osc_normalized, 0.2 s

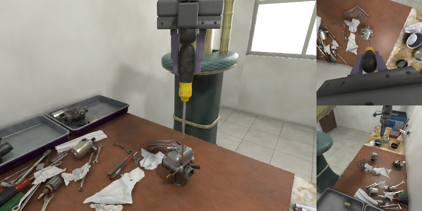R 589 308 350, 0 -2 -100, -44 90 -1, 33. Camera 925 499 437, -71 -57 -41, -61 79 -3

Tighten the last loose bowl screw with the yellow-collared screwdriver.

[-0.001, 0.000, 0.000, 0.000, 0.000, 0.001, 0.57]
